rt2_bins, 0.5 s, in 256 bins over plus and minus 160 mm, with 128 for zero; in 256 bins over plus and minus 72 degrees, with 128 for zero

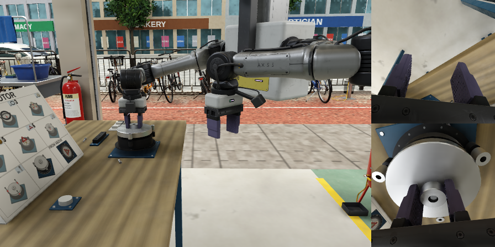R 498 -178 103, 0 0 -100, -82 57 0, 34. L 406 235 169, 0 0 -100, 100 9 0, 60. Base. Camera 886 799 399, -52 -81 -27, -84 54 -1

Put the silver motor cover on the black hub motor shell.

0 128 128 121 128 128 128 255 128 128 128 128 128 128 93 128 128 128
